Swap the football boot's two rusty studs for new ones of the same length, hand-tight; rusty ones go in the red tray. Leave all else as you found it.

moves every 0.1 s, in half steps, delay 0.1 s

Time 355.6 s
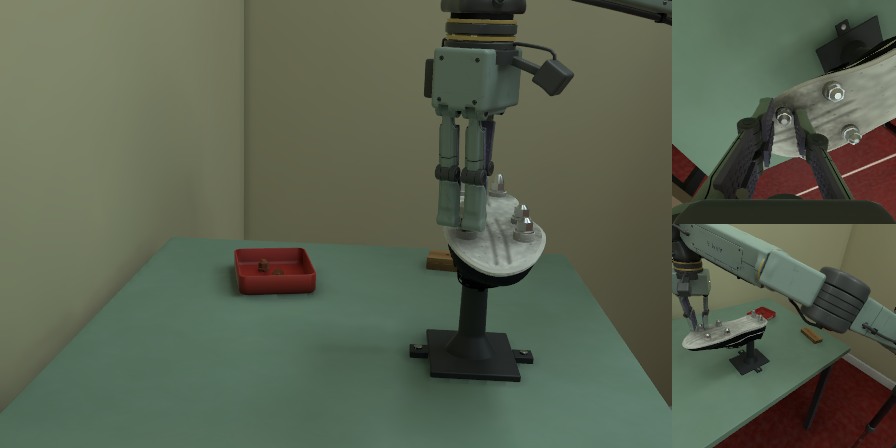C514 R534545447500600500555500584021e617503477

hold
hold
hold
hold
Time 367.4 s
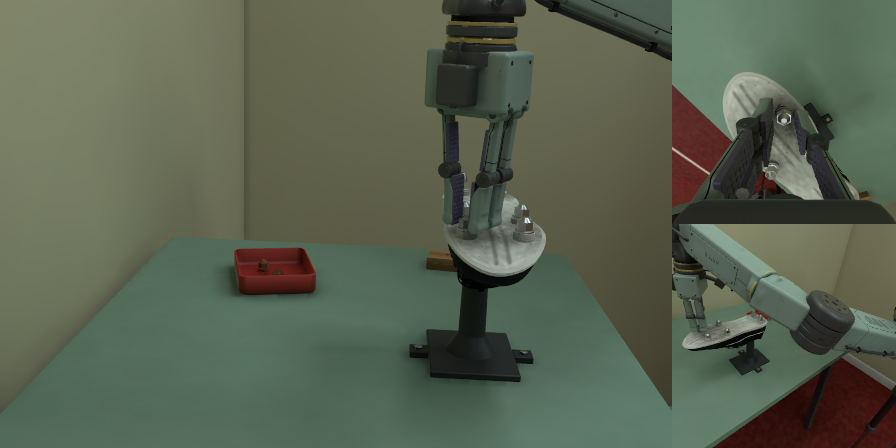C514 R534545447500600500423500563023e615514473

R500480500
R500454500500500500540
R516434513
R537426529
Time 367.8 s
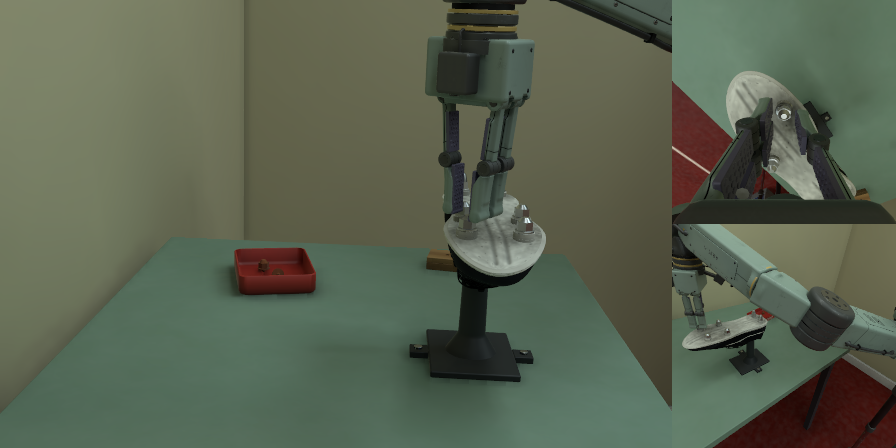C514 R534541447500600500423500563023e614511474

R556434545
R568450556
R565466553
R549476539
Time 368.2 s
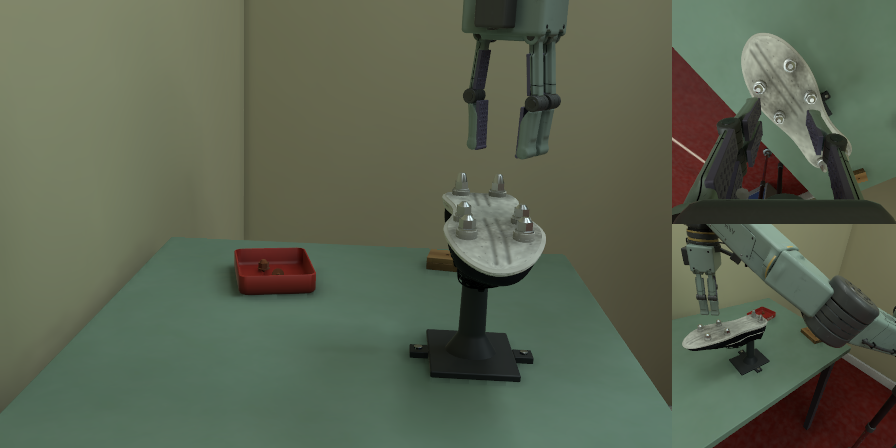C514 R544527456499600500423500563051e625505473

R528486524
R512496510
hold
hold
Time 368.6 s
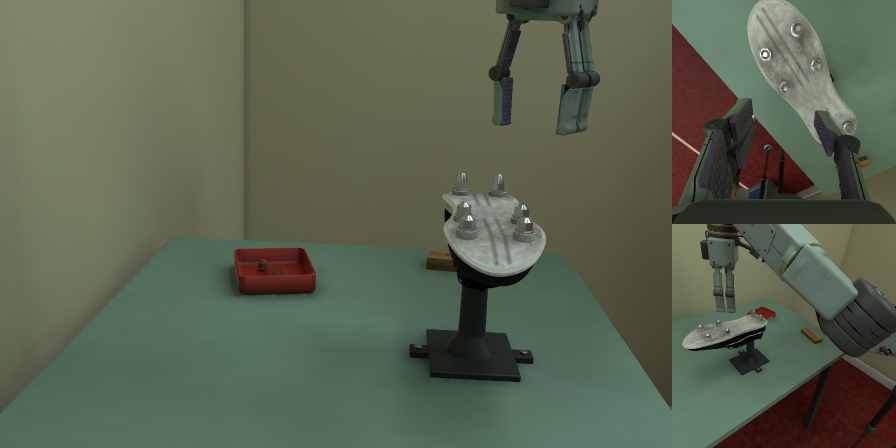C514 R551524461500600500423500563063e632503472

hold
hold
hold
hold
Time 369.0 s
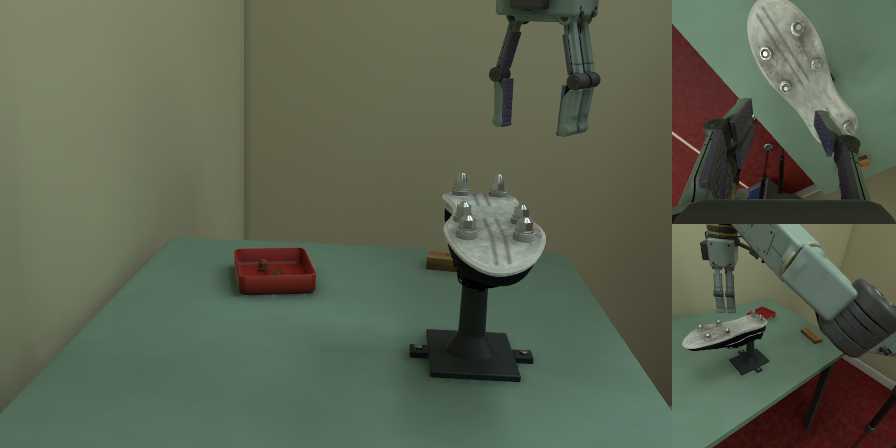C514 R551524461500600500423500563063e632504472

hold
hold
hold
hold
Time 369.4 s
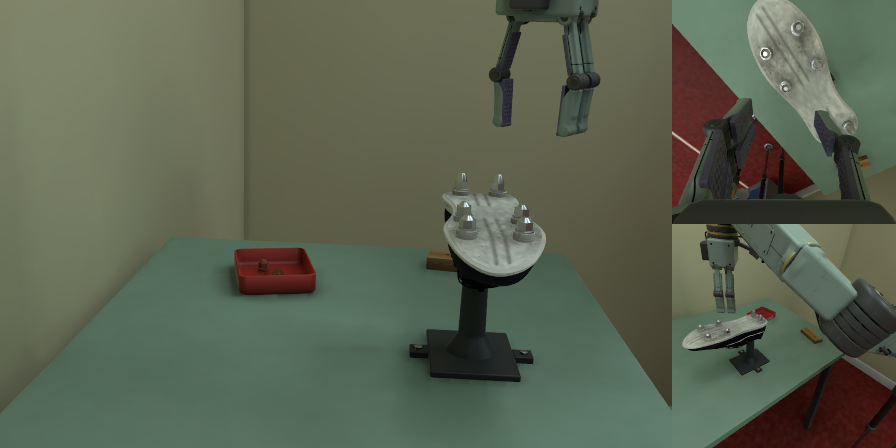C514 R551524461500600500423500563063e631504472

done
